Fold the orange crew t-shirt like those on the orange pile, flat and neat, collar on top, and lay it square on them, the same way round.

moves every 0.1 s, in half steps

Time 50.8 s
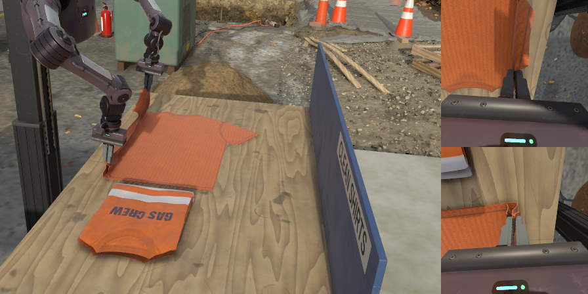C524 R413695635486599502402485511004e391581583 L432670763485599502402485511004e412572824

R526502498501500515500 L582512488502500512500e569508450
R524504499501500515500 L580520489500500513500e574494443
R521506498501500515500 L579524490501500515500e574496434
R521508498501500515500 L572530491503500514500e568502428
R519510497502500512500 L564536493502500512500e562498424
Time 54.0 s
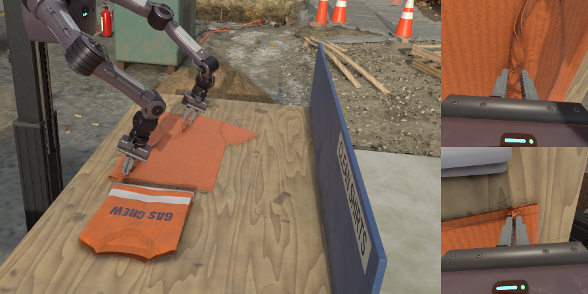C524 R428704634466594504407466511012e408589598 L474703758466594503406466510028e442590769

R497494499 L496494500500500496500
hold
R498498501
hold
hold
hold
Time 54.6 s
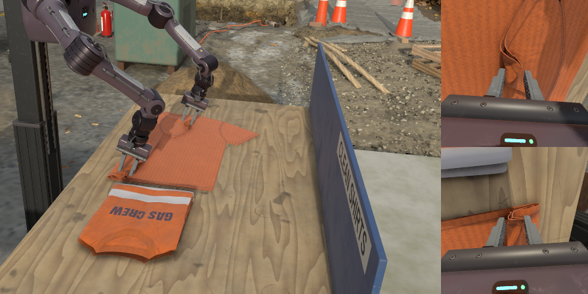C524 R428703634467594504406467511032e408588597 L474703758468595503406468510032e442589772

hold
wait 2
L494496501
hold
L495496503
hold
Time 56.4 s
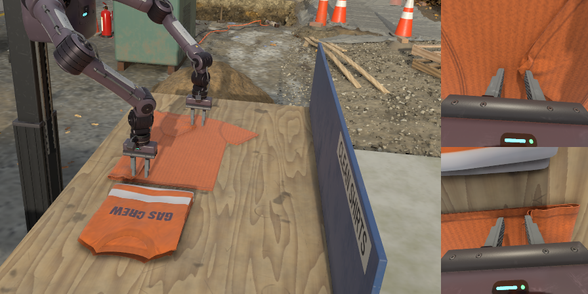C524 R443705632499600500401499511035e403586592 L488705756498600500401498511035e440586785

R547492495 L543492496
R546484496 L540482495499500498500
R543472496500500500503 L538472496499500498503
R538460496 L532460497
R532452497499500498504 L526452498
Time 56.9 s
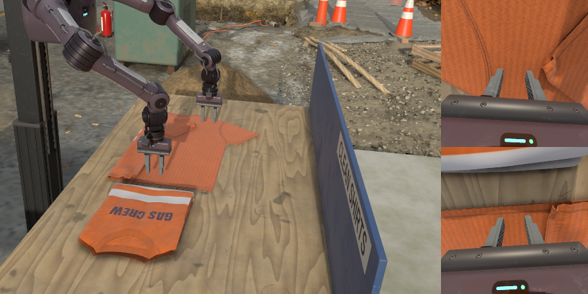C524 R456699631500600500401500511035e408584595 L500700755500600500401500511038e443585777

R529448499 L523448497
R521452498 L518450500
R517460498 L513458500
R511470499 L507470501
R503484501 L500484500
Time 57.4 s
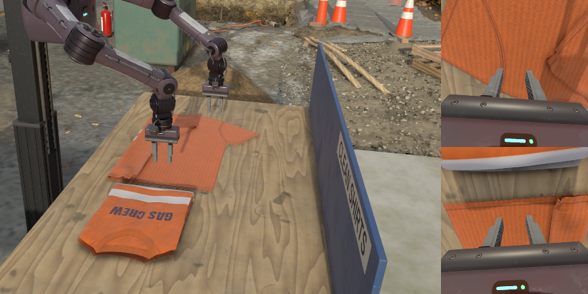C524 R462688630501600500401501511039e409579594 L505688754500600500401500511038e445579777

hold
hold
hold
B505500500
B514500500
B523500500
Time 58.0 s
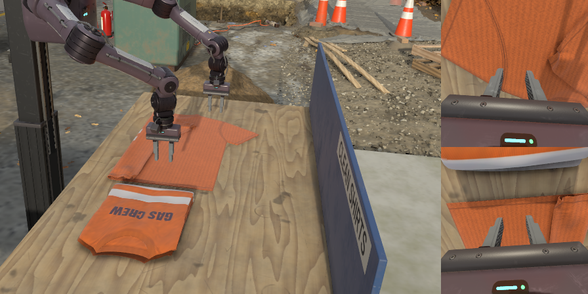C524 R464687630501600499401501511039e412579594 L507687754500600500401500511038e448579776

B531500500
B536500500
B539500500
B538500500
B535500500
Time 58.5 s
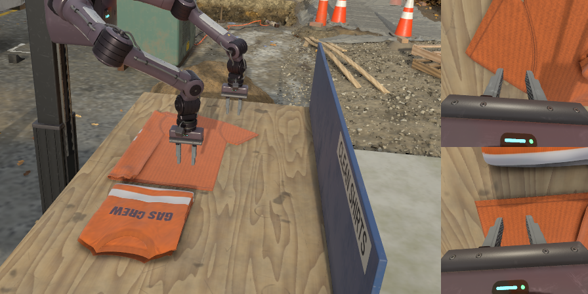C524 R485688627501600500401501511039e431579591 L528688752500600500401500511038e467579774

B530500500
B523500500
B514500500
hold
hold
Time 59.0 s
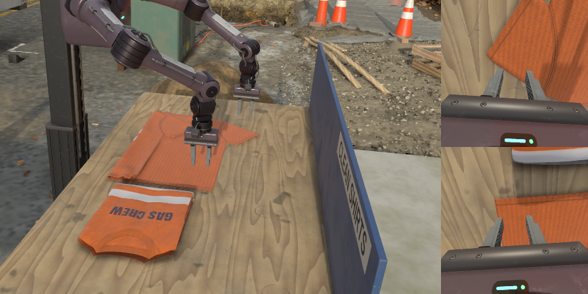C524 R495688626501600500401501511039e441579590 L539688751500600500401500511038e477579774

L491494500 B500500500
R498502501 L496502500
R503520501e509522509 L500520500e501524481
R504538500e505538506 L500538500e501540488
R500546500e505546504 L498546501e501550488
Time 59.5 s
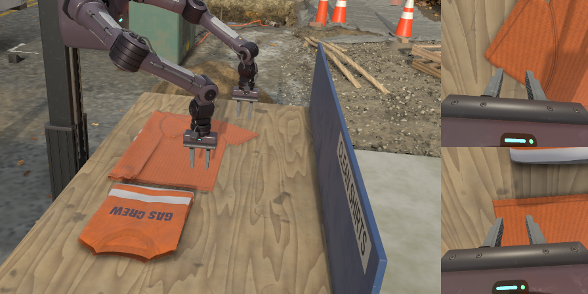C524 R495692626501600500401501511039e442583591 L538692751500600500401500511038e477583773

R496548502e505548506 L496546502e501552484
R494544501e504546507 L494542501e501548486
R496538500e505544504 L494538501e501544488
R497530499e504540503 L496530500e502540495
R498516501e503526501 L496516500e503528496
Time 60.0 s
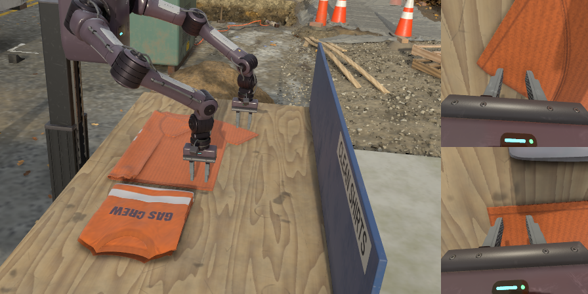C524 R495704626501600500401501511039e442595590 L538704751500600500401500511038e477595773

hold
hold
hold
hold
R504502498500500500497 L504502500
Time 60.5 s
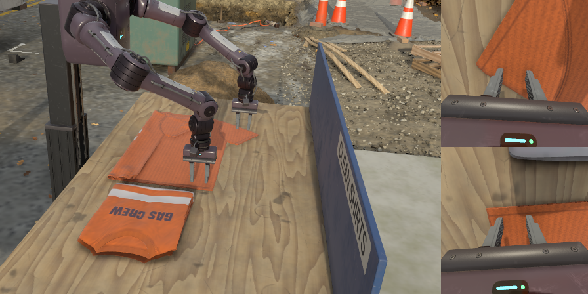C524 R495704626501600500401501511039e442596590 L538704751500600500401500511038e478596773

R507506496 L514506497500500500497
R512508496 L520508494
R513508495 L520510494
R512508493 L518510495e491536401
R511508494501500502500 L518504495501500497500e484536414
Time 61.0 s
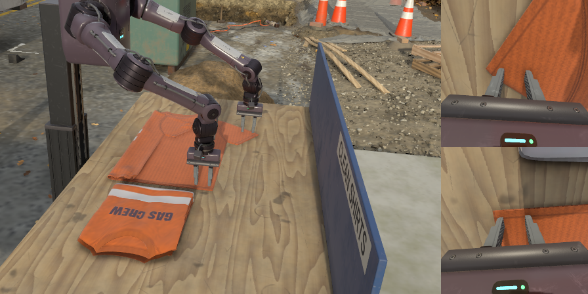C524 R499707625501600500401501511036e444597592 L544708749499600499401499511035e477602756

R509508495 L520496492e487524450
R508506498 L514498493e496508484
R506502499500500500497
L494500505
R498498501
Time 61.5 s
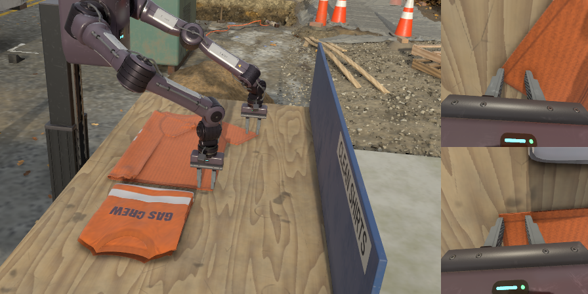C524 R501708624500600500401500511033e445598594 L548708747500600500401500511035e476604750

hold
L492496502500500500497
hold
hold
L490496503499500498496
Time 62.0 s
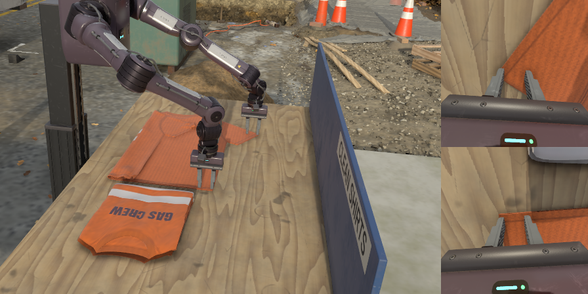C524 R501708624500600500401500511033e445598594 L548708748500600500401500511035e476605749

L490496503499500498490
L492494502500500500503
hold
R498502501 L489498501
R498504501 L489500501
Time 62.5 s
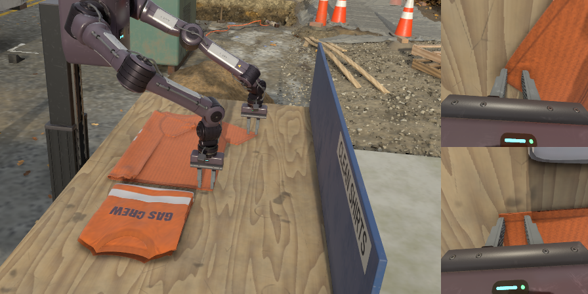C524 R501709624500600500401500511033e445599594 L548709747500600500401500511025e476605750

R496502502
hold
hold
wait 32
R498488501 L493486504
R498476501499500498500 L491474505e512474514
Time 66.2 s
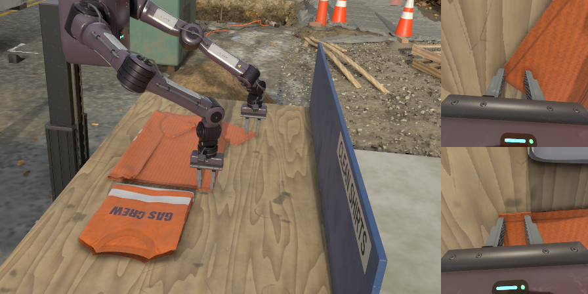C524 R501708624500600500401500511033e445598594 L548708747500600500401500511034e476604750

R498470501 L491468505e516466521
R496470502 L492468502
L492478502
R498494501
hold
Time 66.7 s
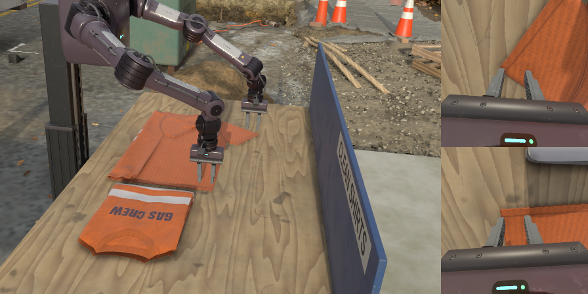C524 R501703624501600500401501511033e444596592 L548703748500600500401500511034e479597755

hold
hold
hold
L488496502
hold
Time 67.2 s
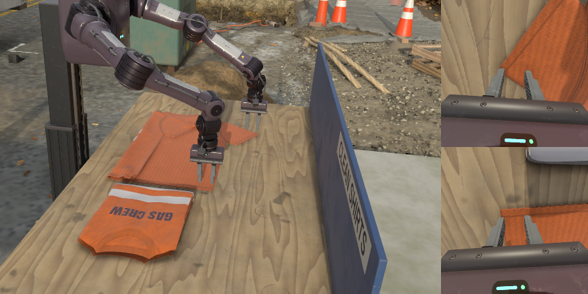C524 R501703624500600500401500511033e444596592 L547703748500600500401500511034e479597756

hold
hold
hold
hold
R498506501e506510508 L492506502e497516490
R498520501e506524508 L492518502e497530490
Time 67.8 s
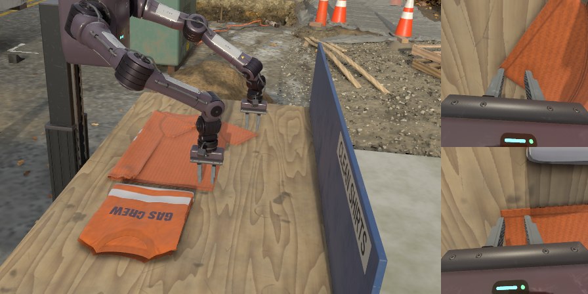C524 R501704624500600500401500511033e444597592 L547704748500600500401500511034e479597756

R496528502e505532506 L492526502e497536490
R498520501e505526506 L494518501e498530492
R498506501 L494504501e498516492
Le498508492
hold
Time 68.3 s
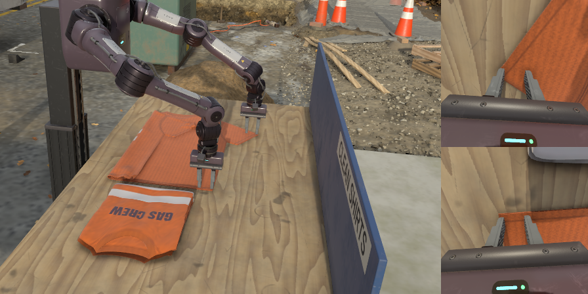C524 R501708624500600500401500511033e444601592 L547708748500600500401500511034e479601756

hold
hold
hold
L494498501
R498502501 L492502502
R498504501 L492504502
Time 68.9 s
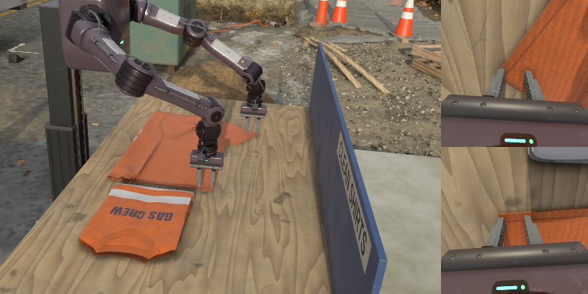C524 R501709624500600500401500511033e444601592 L547708748500600500401500511034e479602756

R496504502 L492504502
R496504502 L492504502
R498504501 L492506502
L492508502
L492506502
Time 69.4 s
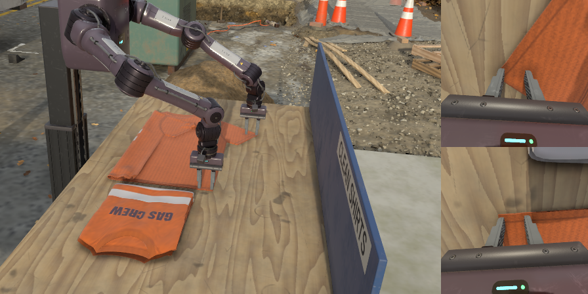C524 R501709624501600500401501511033e445602593 L547709748500600500401500511034e478604754

hold
R498506501
L492504502
R496504502
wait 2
R498502501500498500494 L492504502500500500492
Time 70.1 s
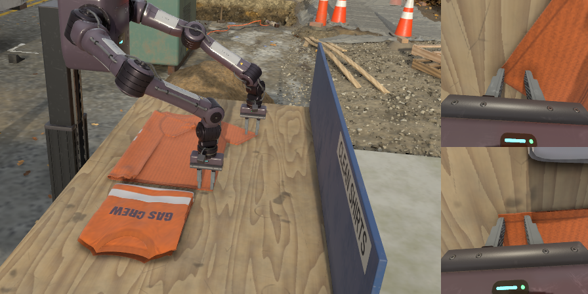C524 R501709624500600500401500511033e445602593 L547709748500600500401500511034e478604754

hold
R498504501
hold
L492504502500500500504
hold
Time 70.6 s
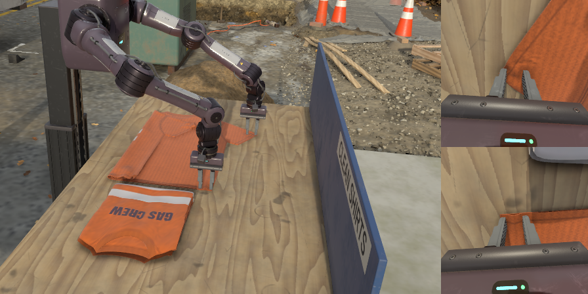C524 R501709624500600500401500511027e445602593 L547709748500600500401500511027e478604754

R498504501500500500496 L492504502500500500497
hold
L492506502500500500495
hold
L492504502
hold
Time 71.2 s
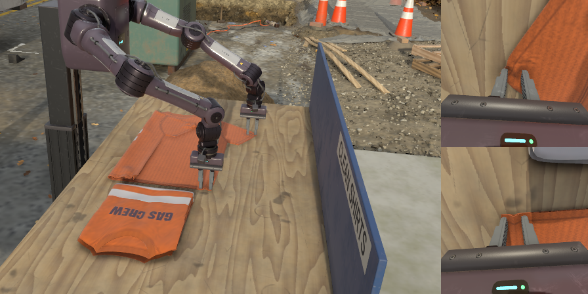C524 R501709624500600500401500511024e445602593 L548709748500600500401500511023e478604754

R498504501499500498494 L492504502500500500495
hold
L492506502
hold
R498502501500500500495 L492504502500500500495
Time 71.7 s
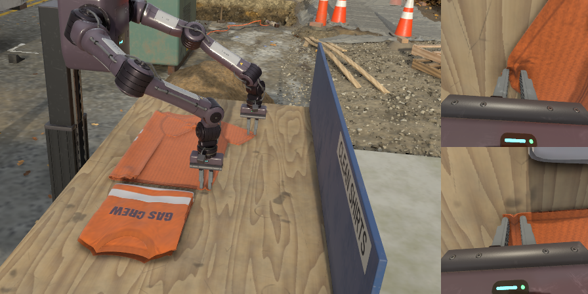C524 R501709624501600500401501511018e445602593 L548709748501600500401501511018e478604753

R498504501
L492506502
hold
R498504501500500500496 L490504503501500502495
hold
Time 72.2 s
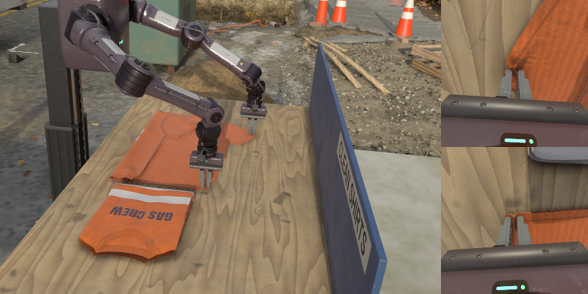C524 R501709624500600500401500511009e445602593 L548709748500600500401500511008e478605753

R498504501500500500497 L492506502500500500497
hold
R498506501
hold
hold
R498504501500500500490
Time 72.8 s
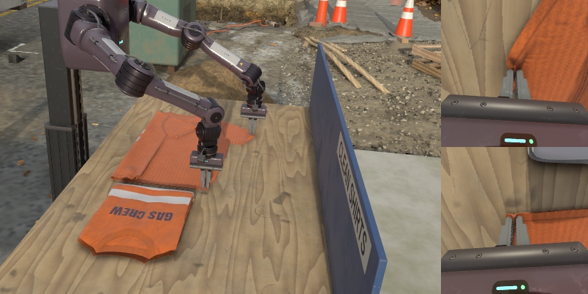C524 R501709624500600500401500511004e445602593 L548709748500600500401500511004e478605753

hold
hold
R498506501
hold
hold
R498504501
hold
hold
R498506501
hold
hold
hold
R498504501
hold
hold
R498506501
hold
hold
hold
hold
R498504501
hold
hold
R498506501
hold
hold
hold
hold
hold
R498504501
hold
R498506501
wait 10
R498504501
hold
R498506501
hold
hold
hold
hold
hold
Le503494505
Le507486512
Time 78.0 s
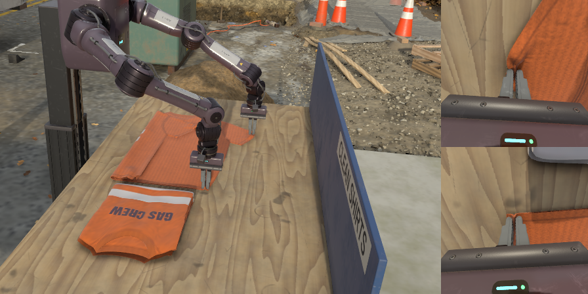C524 R501709624500600500401500511004e445602593 L548709748500600500401500511004e479603754

hold
L492504502e505490504
R498502501 L489492501501502502500e507480505
R498496501 L489478501e505480509
R496490502 L490466503e508470519
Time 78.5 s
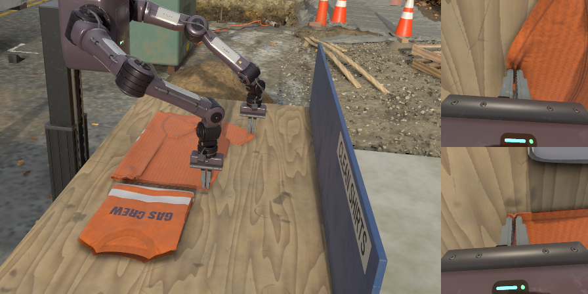C524 R501709624500600500401500511004e445602593 L547707748500600500401500512004e481597758

R494486501 L488458504
R492482502 L482454505
R492482502 L478452505
R490480503 L473450505
R488480502 L469448505
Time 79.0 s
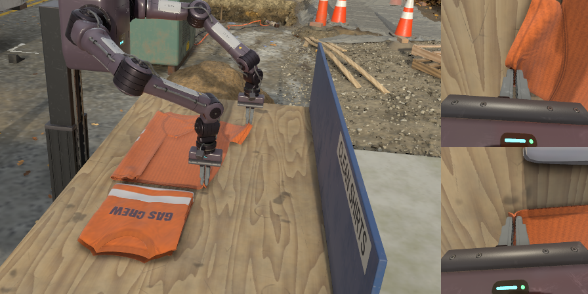C524 R499705624500600500401500511004e443600591 L543695748500600500401500512004e482583769

R485480501 L462448504
R483480502 L457448504
R480480504 L447450507
R477482503 L441452508
R475482504 L434454508500500500500e477460546
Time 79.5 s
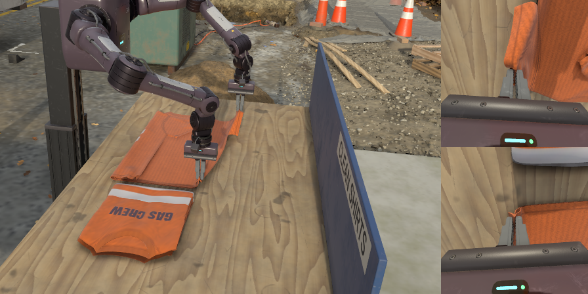C524 R495700625500600500401500511004e440598587 L532683749500600500401500512004e477570784

R472482503501500497500 L429456508499500498500e472462549
R470484502500500496500 L423462509500500496500e465470554
R468486503499500494500 L417466510500500496500e462478556
R466486504500500491500 L413472512499500494500e457484559
R464490505500500491500 L411478511498500492500e455490556
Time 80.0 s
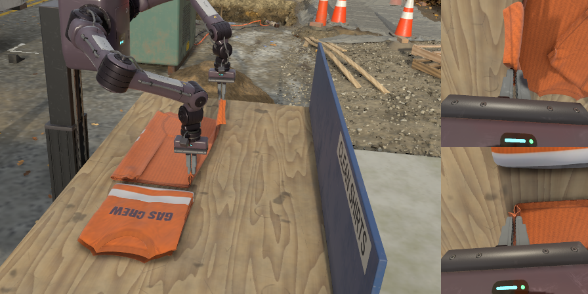C524 R487695626505600500401505511004e432595582 L510671752505600500401505511004e466562801

R463492503500500491500 L406486511500500491500e454498554
R463494503499500489500 L406492511499500489500e452504550
R464496505498500488500 L406500511499500489500
R466498504498500488500 L410506509499500489500
R468502503499500489500 L413514510499500489500
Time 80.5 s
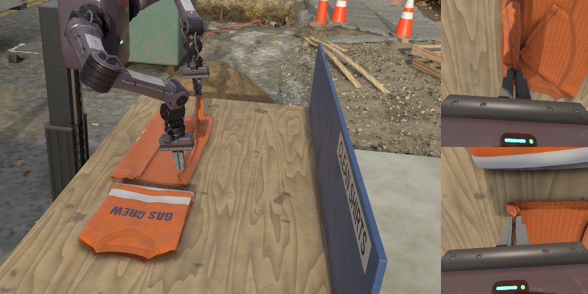C524 R477694627516599498402516511004e423594576 L485670755515599499402516511004e451564816

R468504503499500489500 L415520511499500489500
R471506504498500488500 L421526510499500489500e456532532
R471508504498500488500 L425530508499502489500e453542531
R474510502501500488500 L433536506499502489500e442552531
R477512503501500488500 L440542507497500490500e428554531
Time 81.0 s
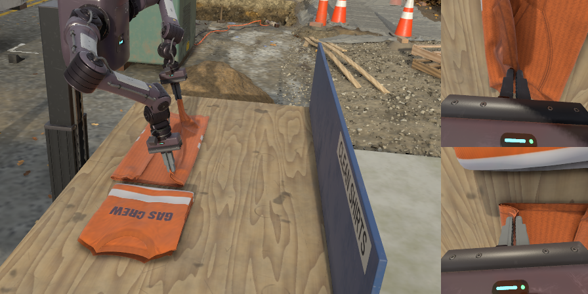C524 R470696628526597497404526511004e414593573 L464678757526597497404526512004e437575826

R479514502499500489500 L446544506498500492500e420548529
R480514501498500492500 L453542505498500492500e416536521
R485514501499500494500 L460542505498500492500
R488514502501500493500 L469544505501500493500
R489514501499500494500 L476544506501500493500
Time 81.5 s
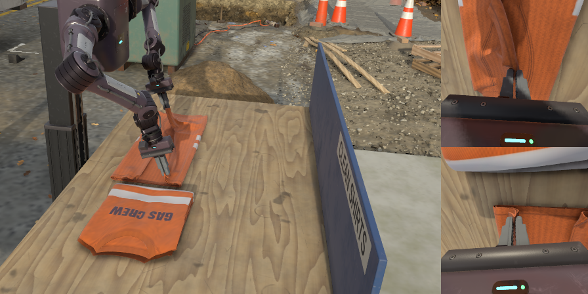C524 R466700628532595496406533511004e409594573 L452688758532595496406532511004e420584831

R493514499 L480544501
R495514498500500496500 L488542502498500496500
R494512501 L491538500e535524489
R496510500 L493534499e524526490
R496510502 L495530498499500498500e518526491
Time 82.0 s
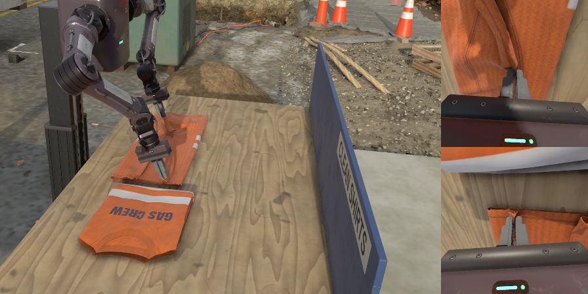C524 R464704628536593496407536511004e409595573 L448701759534594497407535511004e429590828

L497518499
R497502499
hold
L497500499
hold
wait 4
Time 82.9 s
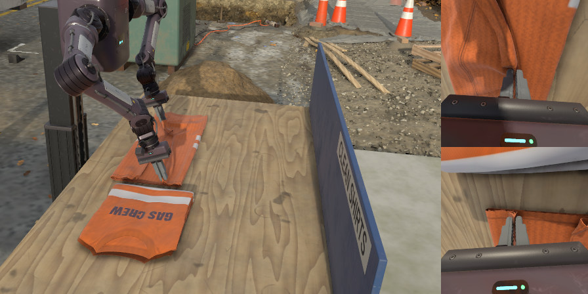C524 R464705628536593496407536511004e409596573 L448704759535594496407535511004e430592827

R502494499 L511486499
R506490499499498503500 L525472496501500502500e475480513
R509486500501498506500 L537458494500500504500e472480510
R511484499502500508500 L545450495499500507500
R512484498500500509500 L551448494500500509500
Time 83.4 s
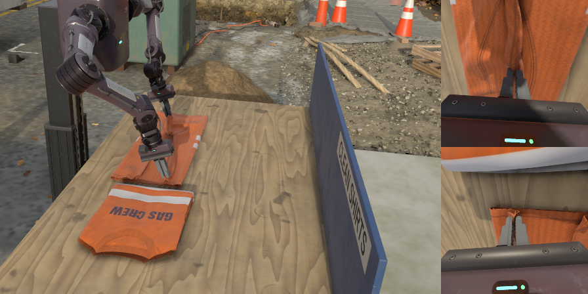C524 R466702628532595497406532510004e410595573 L456695757532595496406532511004e426588829

R512486498499500512500 L552450495502500512500
R515486499500500513500 L552450495503500514500
R517482498501500515500 L559444496503500514500
R519478497502500517500 L570438495504500516500
R523480497502500517500 L576440494503500519500e573478466
